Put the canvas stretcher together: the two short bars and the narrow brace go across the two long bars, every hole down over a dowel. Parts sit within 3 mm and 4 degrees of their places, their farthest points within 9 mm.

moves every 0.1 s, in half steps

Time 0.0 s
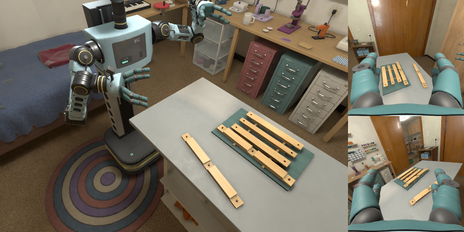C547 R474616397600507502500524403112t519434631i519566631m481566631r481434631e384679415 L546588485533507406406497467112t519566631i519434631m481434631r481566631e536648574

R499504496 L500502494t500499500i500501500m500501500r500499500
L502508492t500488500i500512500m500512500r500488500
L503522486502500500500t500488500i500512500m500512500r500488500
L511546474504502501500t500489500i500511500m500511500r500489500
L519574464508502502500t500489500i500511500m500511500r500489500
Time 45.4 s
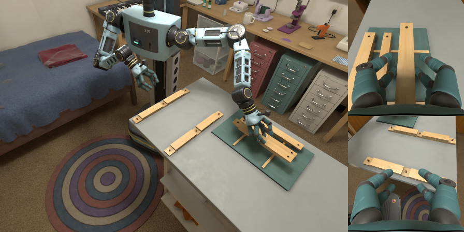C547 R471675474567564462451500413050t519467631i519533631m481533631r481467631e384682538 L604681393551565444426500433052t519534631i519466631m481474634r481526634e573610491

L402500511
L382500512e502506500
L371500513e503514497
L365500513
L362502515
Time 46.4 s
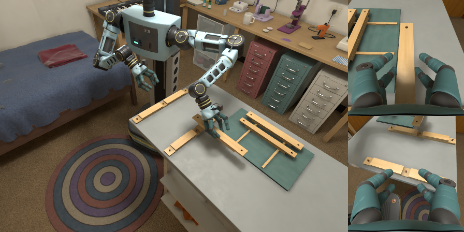C547 R471675474567564462451499413050t519467631i519533631m481533631r481467631e384682538 L553681399551566445427500432052t519534631i519466631m481474635r481526634e571620482

L362502515
L362502515500500502500
R497504495 L363500513
R501514482 L365500513
R505526462500500498500 L365500513
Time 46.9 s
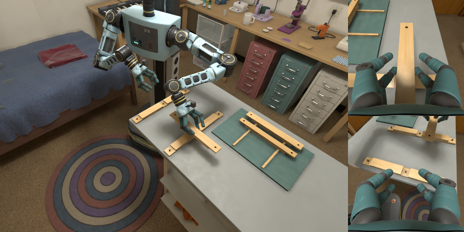C547 R471675473567564462451500413050t519467631i519533631m481533631r481467631e384682537 L524681403551566445427500432052t519534631i519466631m481474635r481526634e561638468

R511540439 L365502513e420558443
R516550419499500496500 L362504515502500500500e416532442
R519558410497500495500 L360502514e413488437
R518560412497500495500 L362500515e407452435
R512556437 L365500513e402436440
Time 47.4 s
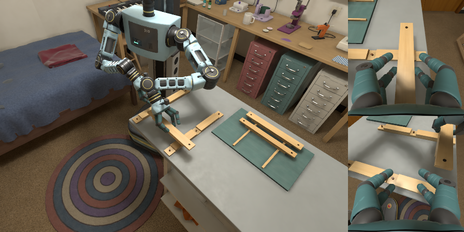C547 R475685458568562462451501413050t519467631i519533631m481533631r481467631e390681533 L495681406551567445427500432052t519534631i519466631m481474635r481526634e539644454

R505550464 L373506513e403440453
R500542485 L402526511e423458470
R497538495 L436548507e452472484
R498536500 L468554502e477488494
R498534500 L485546500e496494499
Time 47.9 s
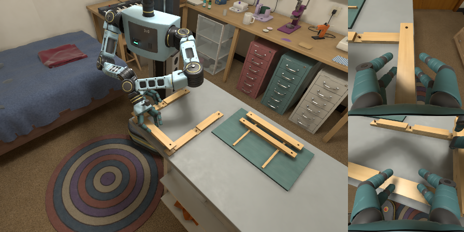C547 R476693453569561461451500413050t519467631i519533631m481533631r481468631e392682533 L477687409551566445427500432052t519534631i519466631m481474635r481526634e521636446

R498536500 L494530499e508498502
Le514498501
Rm500499501r500498501
Rr500498502
Rr500497502
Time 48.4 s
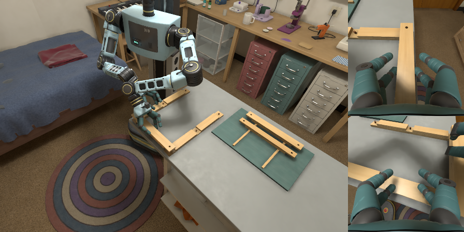C547 R476693453569560461451500413050t519467631i519533631m481534630r481468630e392682533 L477690409551566445427500432052t519534631i519466631m481474635r481526634e520636446

hold
Rm500498501r500497502
hold
Rr500496502 L498504493
Rm500498502
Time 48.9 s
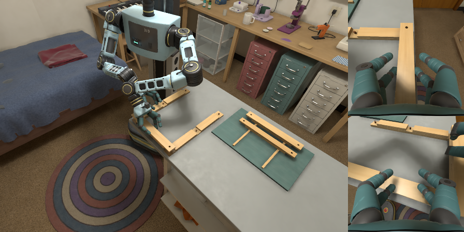C547 R476693453569560461451500413050t519467631i519533631m481534631r481468630e392682533 L477690409551566445427500432052t519534631i519466631m481474635r481526634e520636446

Rr500496503
hold
R499536498
Rr500495502
hold
Rm500498500 L500508494
Rr500495501 L500514494502500500500
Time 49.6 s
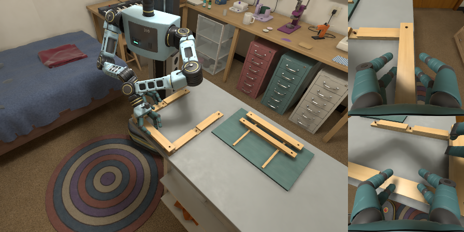C547 R476693453570560461451500413050t519467631i519533631m481533632r481468632e392682533 L477690409551566445427500432052t519534631i519466631m481474635r481526634e520636446

L500518494e512490501
Rr500494501 L498516493e508486500
L497510495502500499500e508486500
Le512490501
hold
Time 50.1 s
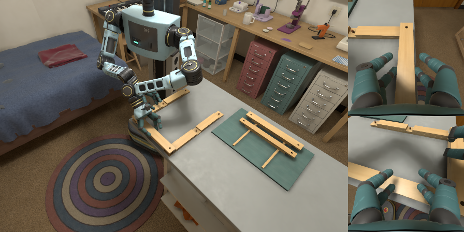C547 R476693453569560461451500413050t519467631i519533631m481533631r481467631e392682533 L477692408551567446427501432052t519534631i519466631m481474635r481526634e519634446

Rm500499500
hold
hold
L497508497
L497510497
Rm500499501r500493502 L497512497
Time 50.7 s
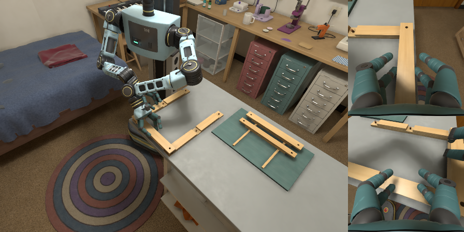C547 R476693453570560461451500413050t519467631i519533631m481533631r481468631e392682533 L477693408551567446427501432052t519534631i519466631m481474635r481526634e519634446

L497514495
hold
hold
hold
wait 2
Rr500492501 L499506498m500506499r500494499
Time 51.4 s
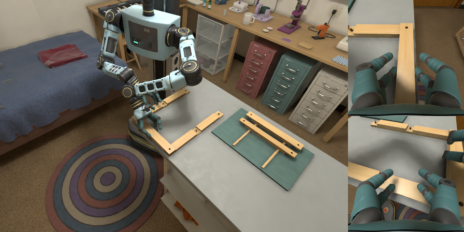C547 R476693453570560461451500413050t519467631i519533631m481533631r481468631e392682533 L477694408551567446427501432052t519534631i519466631m481474635r481526634e518635446

L499508498m500499500r500499500
Lt500502500i500498500m500498500r500502500
L497506495t500505500i500495500m500496499r500504499
L497490495t500504500i500496500m500496499r500505499
L500476498t500499500i500501500m500495499r500505499
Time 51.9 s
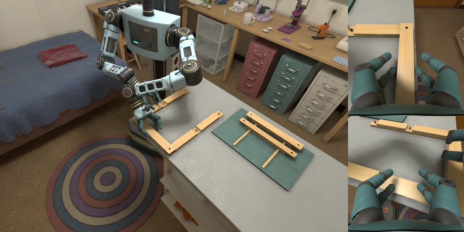C547 R476693453569560461451500413050t519467631i519533631m481533631r481467631e392682533 L477694408551567446427501432058t519538631i519463631m481470634r481529634e519635446

L514468510503500505500t500496500i500503500m500491498r500509498
Rm500500501r500492502 L528474521506500508500m500495498r500505498
L532494522508500508500i500502500m500498498r500502498
L525518517507500506500m500501499r500499499
L513532507505498503500m500502499
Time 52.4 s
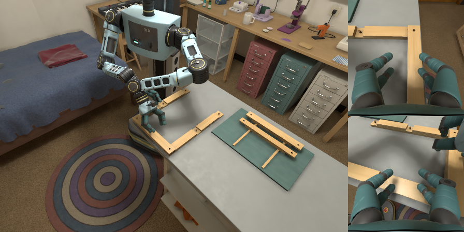C547 R476693453569560461451500413050t519467631i519533631m481533631r481468631e392682533 L482690413547571448426500432052t519534631i519466631m481465632r481535631e527632447

L504534501r500499500
Rm500500501 L499532498r500499500
L499530498
L499526498
hold
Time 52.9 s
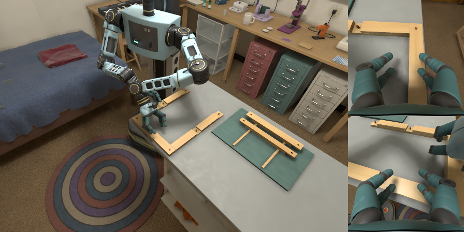C547 R476693453569560461451500413050t519467631i519533631m481533631r481468631e392681533 L482693413547571448427498431052t519534631i519466631m481466631r481534631e527634448

L499514496505502497500r500499501
Rr500490501 L499500496
Rm500499500 L497484495r500498501
Rr500490501 L497470495
L499472498r500499500
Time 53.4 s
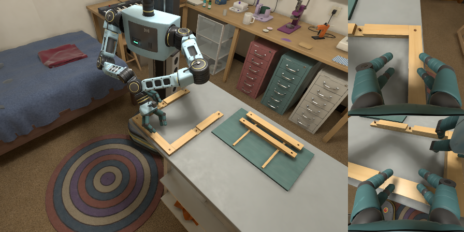C547 R476693453569560461451500413050t519467631i519533631m481532631r481467631e392682533 L482690413547572449427499432052t519534631i519466631m481466631r481533631e528633448

Rm500501501r500491502 L499484498
hold
Rm500501501
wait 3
Rm500501501
hold
hold
R499522498 L505498487i500501500m500501500
